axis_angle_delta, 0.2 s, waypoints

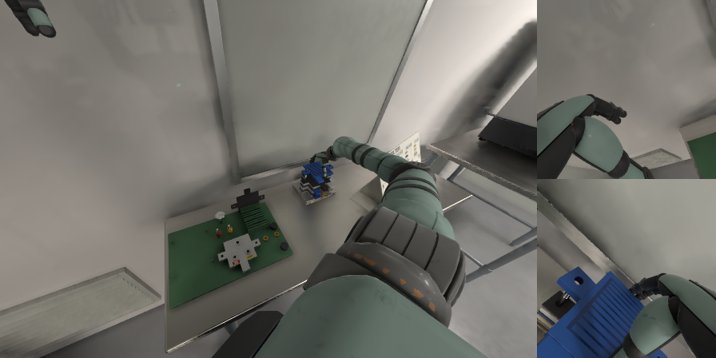R 358 -718 156, 4 4 -100, 91 -41 2, 81, tips 13 -20 99, 18 91 102, 3 91 105. L 424 -76 688, 0 0 -100, -100 0 0, 81, tips 13 10 103, 18 -89 104, 3 -90 105. Base. Head -46 41. Camera 52 -64 692, 52 -54 -66, -72 -70 0

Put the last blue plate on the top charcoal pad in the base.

right position: 0.0 0.0 -0.4; thumb: -0.1 2.2 0.6; index: 0.0 -2.4 0.4; middle: 0.0 -1.6 0.1
left position: -0.1 0.0 0.0
base: 0.0 0.0 0.0
